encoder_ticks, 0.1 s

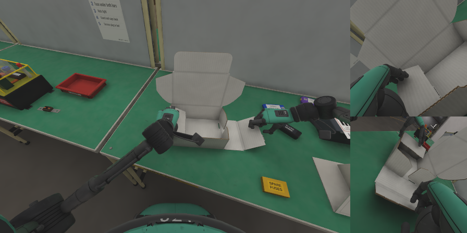R joints 50 74 -67 79 136 -62 -96, 440 -362 34, 5 20 -98, 24 95 20, 26, tips 16 18 107, 17 75 108, 6 44 74, -10 40 66, -21 39 59. L joints 19 21 -50 124 -13 -80 45, 429 7 82, 26 -2 -97, -95 16 -26, 96, tips 15 9 123, 21 -104 125, 4 -106 125, -13 -106 122, -28 -104 102. Torso joints 280. Base. Head 0 46. Camera 115 0 529, 63 0 -77, 0 -100 0
2614,2892,1286,2948,3599,1345,951,26,16,18,107,17,75,108,6,44,74,-10,40,66,-21,39,59,2260,2288,1481,3461,1903,1143,2562,96,15,9,123,21,-104,125,4,-106,125,-13,-106,122,-28,-104,102,280,0,0,2048,2049,2569

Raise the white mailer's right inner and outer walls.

2619,2884,1287,2998,3570,1382,1003,26,16,18,107,17,74,108,6,44,74,-10,40,66,-21,39,59,2259,2285,1491,3441,1941,1137,2556,96,15,7,124,21,-106,125,4,-104,126,-11,-84,125,-28,-104,102,279,0,0,2048,2050,2569
